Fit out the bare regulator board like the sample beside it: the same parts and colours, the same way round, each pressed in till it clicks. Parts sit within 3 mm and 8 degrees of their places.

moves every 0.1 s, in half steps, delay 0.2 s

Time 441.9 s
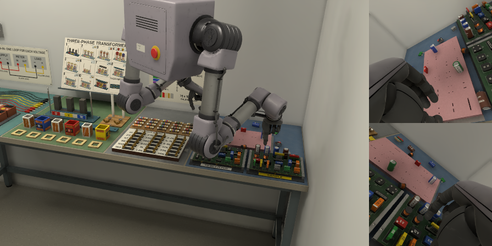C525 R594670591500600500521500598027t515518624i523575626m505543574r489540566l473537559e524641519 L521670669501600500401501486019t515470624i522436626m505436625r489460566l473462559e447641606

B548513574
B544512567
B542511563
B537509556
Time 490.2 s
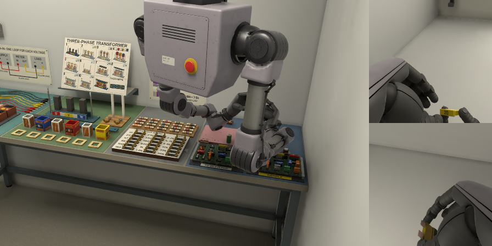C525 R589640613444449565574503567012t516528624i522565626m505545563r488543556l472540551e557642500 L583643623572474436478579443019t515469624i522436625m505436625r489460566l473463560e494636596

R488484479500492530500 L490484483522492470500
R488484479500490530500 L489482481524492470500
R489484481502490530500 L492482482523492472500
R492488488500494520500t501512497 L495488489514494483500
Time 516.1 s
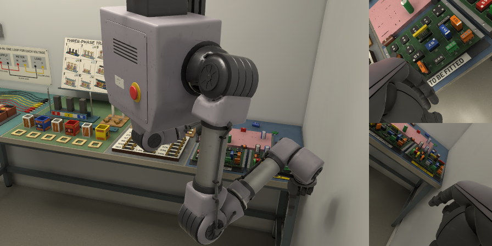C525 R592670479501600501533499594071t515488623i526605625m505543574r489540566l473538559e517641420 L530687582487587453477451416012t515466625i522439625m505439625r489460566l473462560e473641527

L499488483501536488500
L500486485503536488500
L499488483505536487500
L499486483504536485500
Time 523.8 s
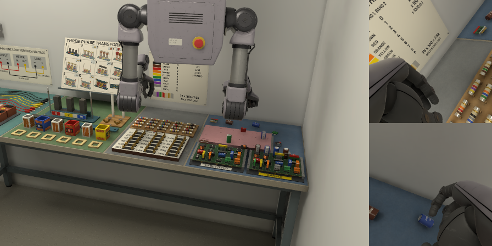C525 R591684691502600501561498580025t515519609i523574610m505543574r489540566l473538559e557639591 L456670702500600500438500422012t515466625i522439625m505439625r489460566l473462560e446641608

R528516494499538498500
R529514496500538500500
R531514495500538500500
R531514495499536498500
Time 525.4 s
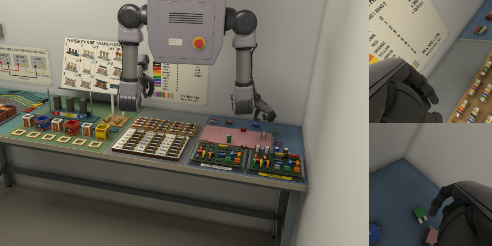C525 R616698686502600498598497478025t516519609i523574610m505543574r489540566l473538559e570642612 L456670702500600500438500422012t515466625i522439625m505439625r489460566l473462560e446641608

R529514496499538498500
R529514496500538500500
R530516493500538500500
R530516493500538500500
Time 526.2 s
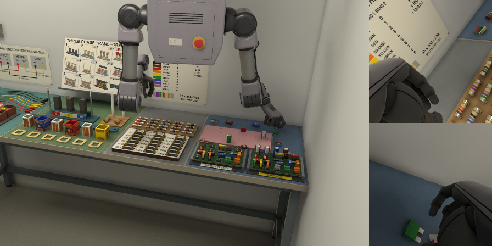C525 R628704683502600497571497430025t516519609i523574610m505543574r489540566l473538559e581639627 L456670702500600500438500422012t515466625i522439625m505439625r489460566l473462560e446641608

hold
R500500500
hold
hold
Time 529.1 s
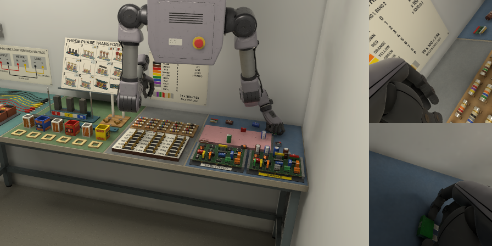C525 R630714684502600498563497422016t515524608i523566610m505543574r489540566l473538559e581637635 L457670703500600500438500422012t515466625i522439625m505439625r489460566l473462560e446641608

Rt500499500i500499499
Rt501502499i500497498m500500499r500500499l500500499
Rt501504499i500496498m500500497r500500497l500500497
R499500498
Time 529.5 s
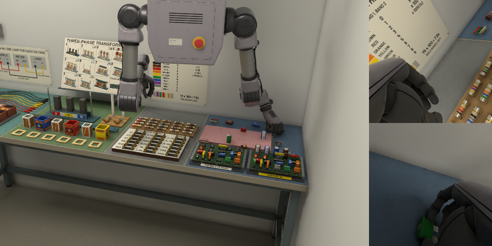C525 R630714684502600498563497422014t515524608i522564610m505543574r489540566l473538559e581637635 L457670703500600500438500422012t515466625i522439625m505439625r489460566l473462560e446641608

Rt500504499i500495498m500500497r500500497
Rm500500497r500500497l500500498
Rm500500497l500500498
R500498500m500500497r500500497l500500498 L502500499499498498500t500502500i500499500m500499500
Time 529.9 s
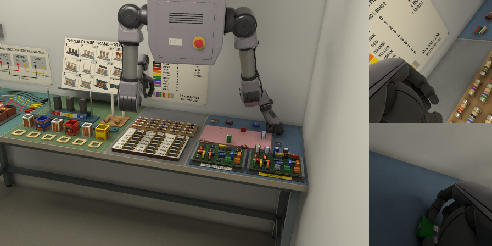C525 R630714684502600497563497422013t516526608i522564610m505543571r489540562l473538557e581637635 L457670702500600500438500422012t515466625i522439625m505439625r489460566l473462560e446641608

R500480500m500500497l500500498 L514502496495494489500t500504500i500496500m500496500
R500456500m500500497r500501497l500501498 L525506491489488481500
R497436499500496504500 L528506490488484477500
R493430499498492510500m500501498l500501498 L531504491487484475500
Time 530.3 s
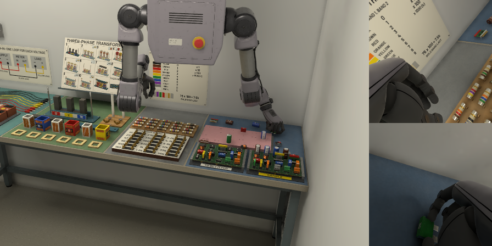C525 R630711684502600497563497422012t515526608i522564610m505543567r489540559l473538554e582637634 L458670702505600498440501420017t515469625i522437625m505437625r489460566l473462560e446641607

R485456500497486519500r500501499 L531504491485486476500
R477490504497480528500 L529502491485486476500
R474508501496476530500 L528502490485484476500
R473510499498474529500 L528500490485484476500
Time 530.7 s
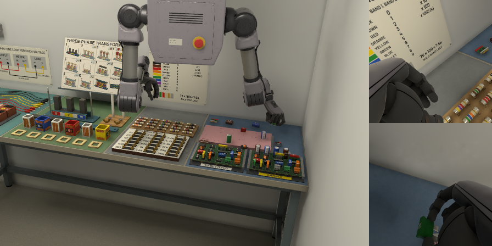C525 R628700683495600496567501426013t515526608i522564610m505544564r488542557l473539552e584638629 L465671700521597490449502414020t515470625i522435625m505436625r489460566l473462560e447641606

R473508499500474530500 L529500491485486476500
R474504501500476530500 L527498492483486477500
R472502502500474530500 L525498491483486477500
R470502500502474530500 L525496491483486477500
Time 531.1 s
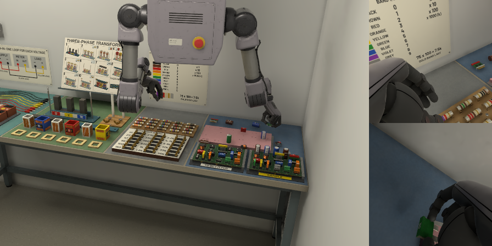C525 R620702683471595492579519441013t515526608i522564610m505544564r488542557l473539552e586638626 L473671697541589481460499408020t515470625i522435625m505436625r489460566l473462560e447641605

R469502499503474527500 L525496491481486478500
R471500500503474527500 L525496491481486478500
R472498502503474527500 L523496492481486478500
R470496500506474528500 L523494492481486478500
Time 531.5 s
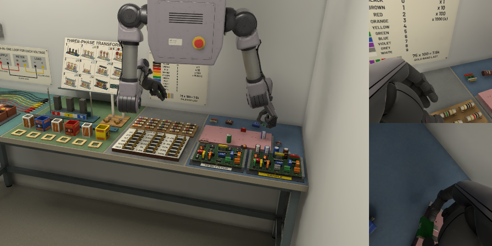C525 R613702683454588486583537458013t515526608i522564610m505544564r488542557l473539552e588638623 L479669695558578475470492405020t515470625i522435625m505436625r489460566l473462560e446641604

R469496499506474528500 L521494493482488480500
R471494498508474527500 L521494493480488480500
R469492499508474527500 L521492493479488479500
R469492499510472526500 L521492493479488479500
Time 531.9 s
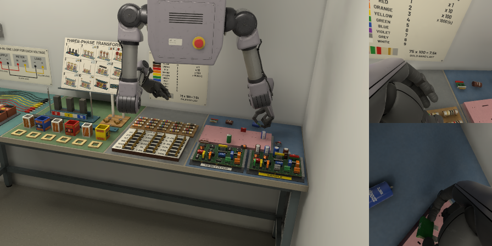C525 R606701683440577478580555476013t515526608i522564610m505544564r488542557l473539552e590637621 L484668693572564471477482404020t515470625i522435625m505436625r489460566l473462560e446640602

R469492499510472526500 L519492494480488480500
R467490499511474526500 L519492494479488479500
R469488499511474524500 L517492494478488479500
R469488499511474524500 L515490493478490481500
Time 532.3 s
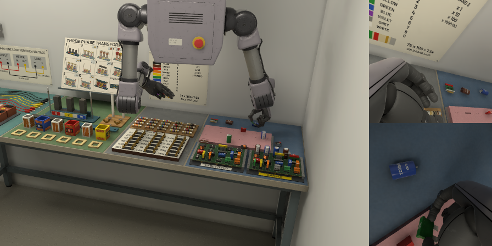C525 R598698682432567470570571497013t515526608i522564610m505544564r488542557l473539552e592637618 L489665691583547470482471406020t515470625i522435625m505436625r489460566l473462560e447640601

R469488499513472525500 L515488495478490479500
R469488499515474524500 L515490495478490481500
R466486498516474526500 L515490495478490479500
R469486499517476523500 L514490496478490479500
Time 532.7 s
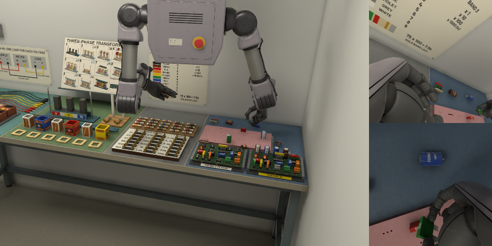C525 R591695682428557462555581517013t515526608i522564610m505544564r488542557l473539552e593636616 L493662690591528470484457411020t515470625i522435625m505436625r489460566l473462560e446640600

R469486499517474523500 L512490497476490480500
R467484499517474523500 L511490495477492482500
R467484499520476524500 L511490495477492482500
R469484499521478523500 L512490497477492482500
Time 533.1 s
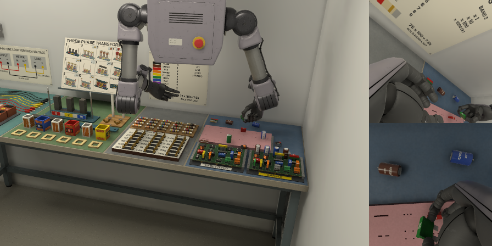C525 R584692681427550454535586537013t515526608i522564610m505544564r488542557l473539552e595636614 L496659689596510474483445418020t515470625i522435625m505436625r489460566l473462560e446640599

R468484497521478521500 L512490497476492480500
R469482499522476521500 L510490498476492480500
R468482501522476521500 L507490497477492482500
R470484500522480519500 L507490497477494484500
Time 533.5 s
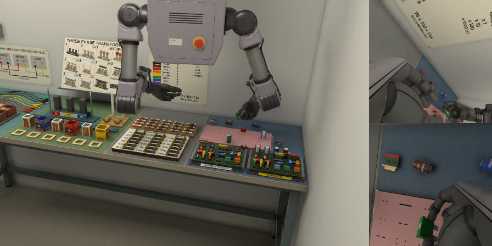C525 R577688681427546449513583555013t515526608i522564610m505544564r488542557l473539552e596635611 L499656689598492479479433428020t515470625i522435625m505436625r489460566l473462560e446639597

R482490499515488513500 L506494499487496490500
R493496499
L500500500499500498500
hold
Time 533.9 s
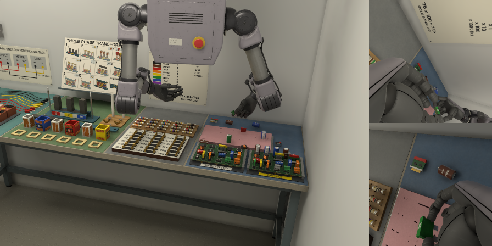C525 R572685681429545445496575566013t515526608i522564610m505544564r488542557l473539552e597635610 L500654688597480485476427437020t515470625i522435625m505436625r489460566l473462560e447639596

hold
R487494501510492507500 L504496498490498493500
R474486501520482515500 L508492499478496486500
R467482499526480519500 L508490499475494483500
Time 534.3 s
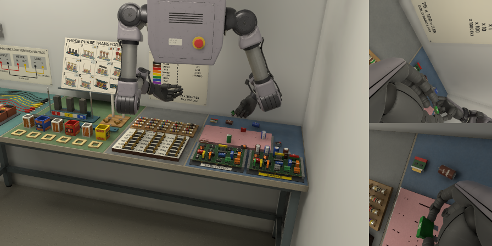C525 R572685681429545445496575567013t515526608i522564610m505544564r488542557l473539552e597635610 L500654688597479486475426438020t515470625i522435625m505436625r489460566l473462560e446639596

R465482500529480520500 L505490498474494481500
R467482499529482520500 L505492498474494481500
R466482502529482520500 L504492498475496483500
R466482502529482520500 L506492499475496483500
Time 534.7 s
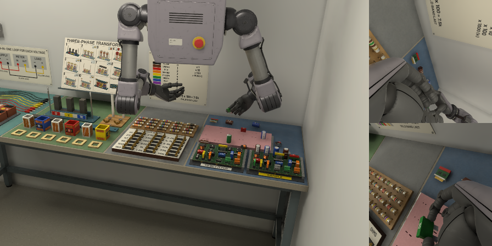C525 R565682681431546444476558578013t515526608i522564610m505544564r488542557l473539552e596635608 L501652688593465495467419451020t515470625i522435625m505436625r489460566l473462560e446639595

R466482502528484518500 L504492500475496483500
R466482502530486517500 L504492498474496481500
R466480502532486517500 L504492498474498481500
R464482503532486517500 L502492499475498483500
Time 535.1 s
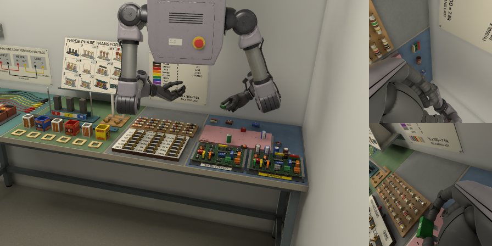C525 R557678681432549445459536584013t515526608i522564610m505544564r488542557l473539552e595635607 L502649689588453506457416466020t515470625i522435625m505436625r489460566l473462560e447638594

R465482505532488518500 L502492499475498483500
R465480505534488518500 L502494499474498481500
R467480504533490516500 L502494499474498481500
R466482507533492516500 L502494499475498483500
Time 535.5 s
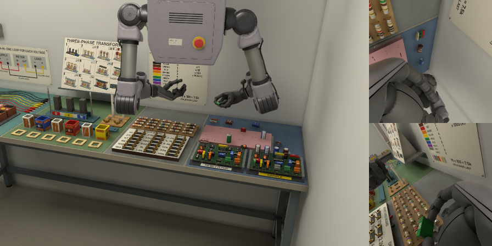C525 R551674682431553450448513585013t515526608i522564610m505544564r488542557l473539552e593636606 L502647689582445516448417479020t515470625i522435625m505436625r489460566l473462560e446638593

R466482507533492516500 L502494499475500483500
R466480507533492516500 L502494499475500483500
R464480507535494515500 L502494499474500481500
R464480507535496515500 L502494499474500481500
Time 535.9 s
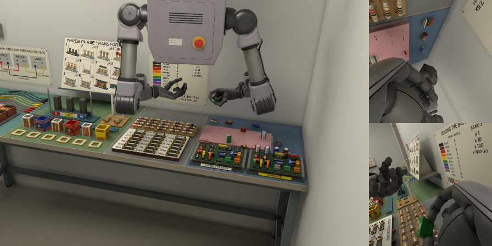C525 R543670684428557459443485580013t515526608i522564610m505544564r488542557l473539552e590637605 L503646689574439529437422495020t515470625i522435625m505436625r489460566l473462560e446638592

R464480507535496515500 L500496500475500483500
R465478509537498514500 L500496500475500483500
R465478509537500514500 L500496500474502481500
R467478508537500514500 L501496497474502481500
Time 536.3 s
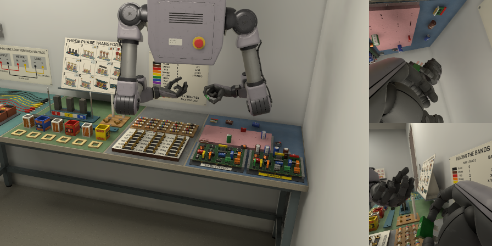C525 R534666687423558474443455569013t515526608i522564610m505544564r488542557l473539552e585638604 L502645690564436543426433511020t515470625i522435625m505436625r489460566l473462560e446637590

R467478510534502513500 L499496498477502482500
R466478511534504513500 L500496500477502482500
R466478511536504512500 L500496500474502481500
R467476510536504512500 L499496498474504481500
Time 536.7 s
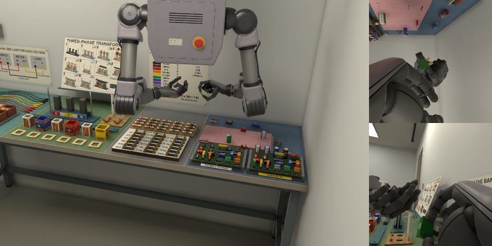C525 R527661689417556490449433554013t515526608i522564610m505544564r488542557l473539552e580640604 L502644690556437554418447523020t515470625i522435625m505436625r489460566l473462560e446637589

R470476511536506512500 L499496498474504481500
R468474512536508512500 L499496498476504480500
R470474511536510512500 L499496498476504480500
R473474512534510513500 L499498498477504482500
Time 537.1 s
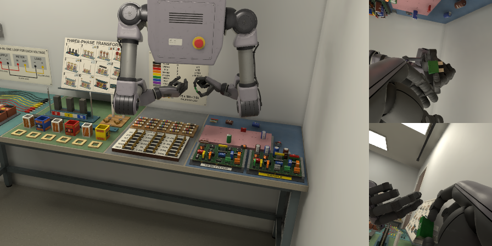C525 R519655693413549508457417535013t515526608i522564610m505544564r488542557l473539552e574641604 L502643690549442565413465534020t515470625i522435625m505436625r489460566l473462560e446636588

R473474512534512513500 L499498498477504482500
R473472514534514511500 L499496498476506480500
R474472511534514511500 L499496498476506480500
R477472512534516511500 L499498498477506482500
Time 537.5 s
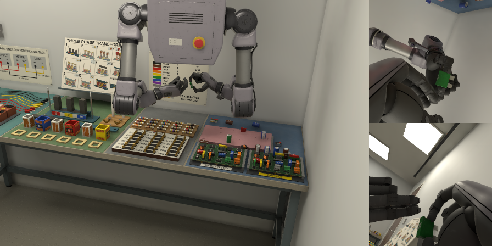C525 R513649696411536527467407515013t515526608i522564610m505544564r488542557l473539552e568641604 L501643690543448574410485541020t515470625i522435625m505436625r489460566l473462560e446636587

R478472514534518511500 L499498498476506480500
R480472513531518510500 L498496496476506480500
R483474510528516509500 L498496496478504481500
R490482507518510505500 L499498498486502489500
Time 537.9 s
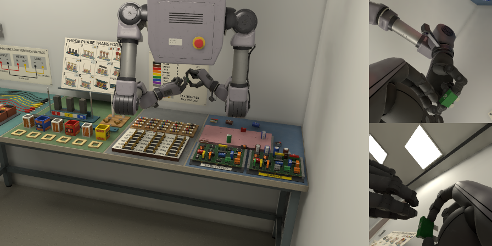C525 R508642700413520545475403494013t515526608i522564610m505544564r488542557l473539552e562642604 L501642690540456581412506546020t515470625i522435625m505436625r489460566l473462560e446635586

R496494502508504503500
hold
hold
R500500500
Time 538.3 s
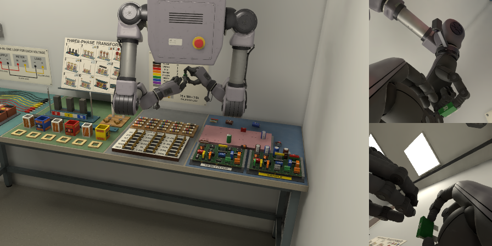C525 R506639701416511553478404485013t515526608i522564610m505544564r488542557l473539552e558642604 L501642690538461584413516547020t515470625i522435625m505436625r489460566l473462560e446635585

hold
L509500511503500501500
L524500529504500500500
L530498537506500499500
L521494532
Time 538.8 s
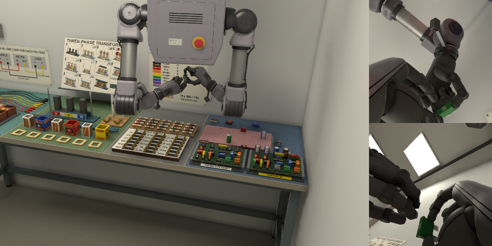C525 R506639701416511552478404485013t515526608i522564610m505544564r488542557l473539552e558642604 L502642691538460583413515547020t515470625i522435625m505436625r489460566l473462560e447635586

L511494519
L503498507
hold
hold
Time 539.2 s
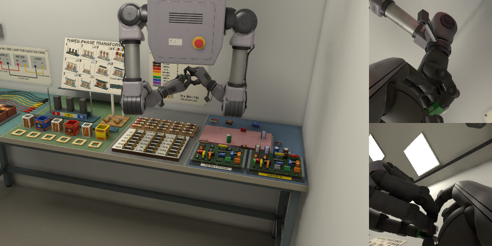C525 R506639701416511552478404485013t515526608i522564610m505544564r488542557l473539552e558642604 L506641697538458582413514547020t515470625i522435625m505436625r489460566l473462560e453638592

Lt500495500i500504500m500503500
Lt500493500i500505500m500505500
Lt500493500i500505500
Lt500494500i499505500m500505500
Lt500494500i499505500m500505500
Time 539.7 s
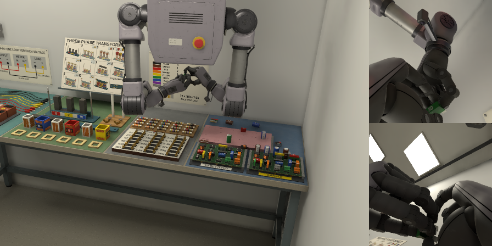C525 R506639701416511552478404485013t515526608i522564610m505544564r488542557l473539552e558642604 L506641697538458582413514547014t515467625i522438625m505438625r489460566l473462560e454638592

Lt500498500i499506500m500505500
Rt501504498i499495499m500501499l500501500 Lt500500499i500503500m500503500
Lt502481492i499508496m500507496r500500499l500500499
Lt504464483i499515493m500513492r500500497l500500497
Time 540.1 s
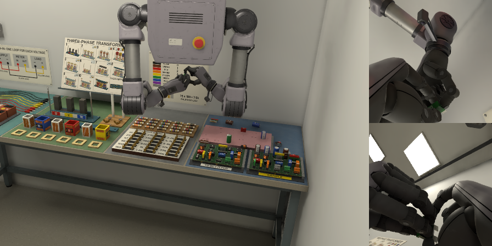C525 R506639701416511552478404485013t515526608i522564610m505544564r488542557l473539552e558642604 L506641697538458582413514547005t515463626i521443626m505443626r489460566l473462560e453638592

Lt507455473i498522488m500518488
Lt507457475i498522489m500519489r500500497
Lt507459475r500500497l500500498
Ll500500498
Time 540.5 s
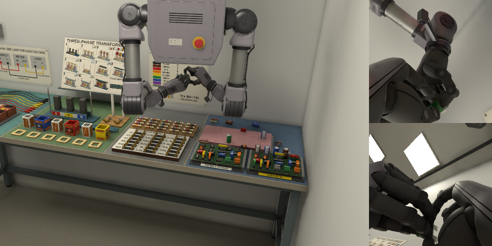C525 R507639701416511552478404485013t515526608i522564610m505545563r488542557l472540552e558642604 L506641697538458582413514547000t514459624i521444625m505444625r489460563l473462557e453638592

Li498523489m500519488r500500497l500500498
Lr500499497l500500498
hold
Rt501502499i500496498 Lr500499498l500499498
Rt500501500i500499500
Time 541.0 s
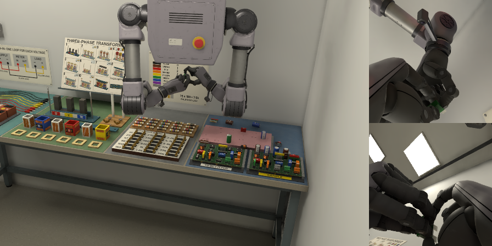C525 R507639701416511552478404485013t515527608i522564610m505545563r488542557l472540552e558642604 L506641697538458582413514547000t514459624i521444626m505444625r488459558l473462554e453638592

Rt500499500i500501500
Li498523488r500499499l500499499
Rt500499500i500501500
Rt500499500i500501500
Rt500496500i500503500
Rt500492500i501508499m500499503r500499503l500499502
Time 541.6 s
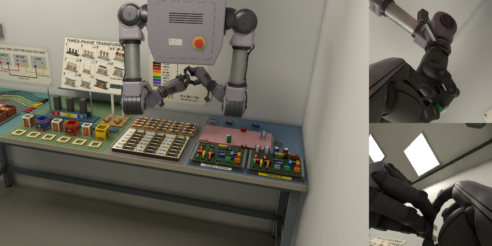C525 R507639701416511552478404485015t515525608i523566611m505545563r488542557l472540552e558642604 L506641697538458582413514547000t514459624i521444625m505444625r488458556l472461552e453638592

Rt500494500i500507499m500499506r500499505l500499504
Rt500498500i500504499m500500506r500498506l500499505
R504500498t500501501m500500506r500499505l500499505
R516500491m500499505r500499504l500499504
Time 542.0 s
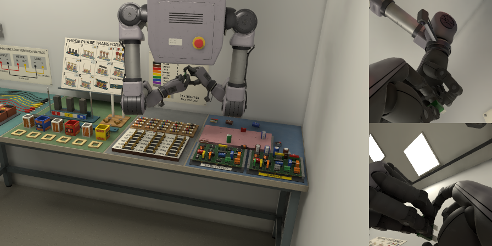C525 R506639701416511552478404485023t515519608i523571610m505544565r488541558l472539553e558642604 L506641697538458582413514547000t514459624i521444625m505444625r488458556l472460552e454638592

R531502482503500501500t500501500m500499504
R548520476510498508500
R555536475517498514500r500500501
R538528487513500510500 Lt508460476m500520488r500499499l500499499
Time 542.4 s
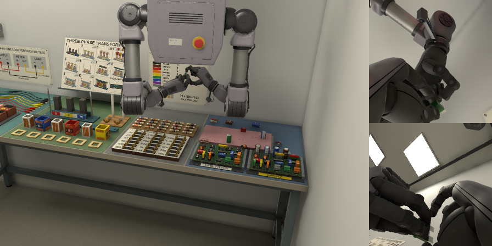C525 R510639699416511552478404484024t515519609i523573609m505543573r489540565l473538559e562642602 L506641697538458582413514547000t514459624i521444625m505444625r488458556l472460552e453638592

R514510496506500504500
hold
hold
R504502500494502496500 L500502500511496510500
